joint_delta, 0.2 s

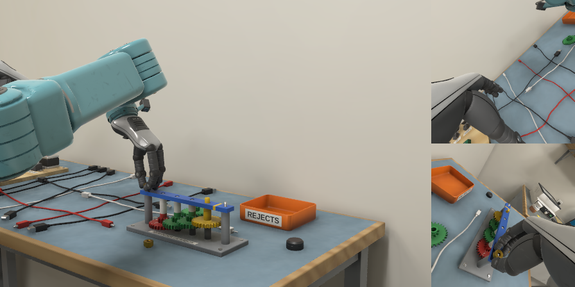R joints 115 -8 -109 57 101 -115 162, 532 -44 95, 1 0 -100, -20 -98 0, 12, tips 15 33 125, 24 60 125, 7 59 125. L joints 80 63 -33 129 72 -105 51, 460 293 205, 0 0 -100, -100 0 0, 96, tips 15 12 123, 21 -106 124, 4 -106 125. Torso joints 222. Base. Camera -269 -860 375, 77 61 -17, 62 -78 -1

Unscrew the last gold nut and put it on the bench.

R499521518557450511453499t500498500i499501500m500496500 L499500500499499501499500 B500500500
